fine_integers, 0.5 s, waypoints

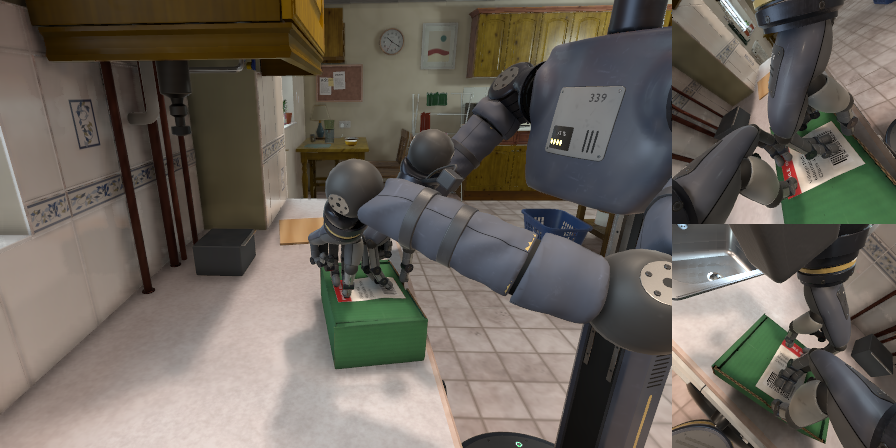R 442 -7 1002, -20 6 -98, 98 -6 -21, 15, tips 15 31 124, 24 61 125, 7 62 125, -10 41 66, -22 39 60. L 532 -10 1000, 1 -3 -100, 1 100 -3, 23, tips 15 -28 124, 23 -65 126, 6 -66 125, -10 -40 66, -21 -39 60. Base. Camera 680 547 1305, -22 -92 -32, -97 24 -1
44180,-674,100156,-21579,-20150,1630,1550,1485,3108,12423,2389,6128,12486,664,6187,12479,-1000,4069,6551,-2158,3894,5976,53156,-969,100046,232,31342,-451,2289,1494,-2773,12419,2340,-6545,12551,638,-6579,12517,-967,-4016,6618,-2139,-3899,5974,0,0,0

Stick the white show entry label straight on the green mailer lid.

44224,-1716,100811,-22527,-21267,-97,1590,1478,3078,12422,2389,6328,12586,666,6197,12484,-1004,4077,6558,-2115,3942,5936,53060,-835,99279,234,31411,-519,2601,1895,-2467,12599,2340,-6605,12478,636,-6538,12525,-968,-4016,6628,-2146,-3890,6010,3,-1,3
